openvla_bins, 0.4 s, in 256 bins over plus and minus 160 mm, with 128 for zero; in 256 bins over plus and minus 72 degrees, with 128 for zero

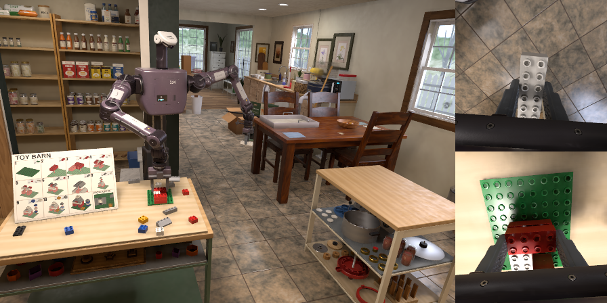R -354 198 1579, -6 94 33, 96 -3 27, 62. L 149 -73 2361, -5 94 33, 39 -28 88, 30. Base. Camera 789, 5 -94 -33

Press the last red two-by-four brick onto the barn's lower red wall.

127 137 132 128 128 128 123 128 128 129 128 128 128 0 128 128 128
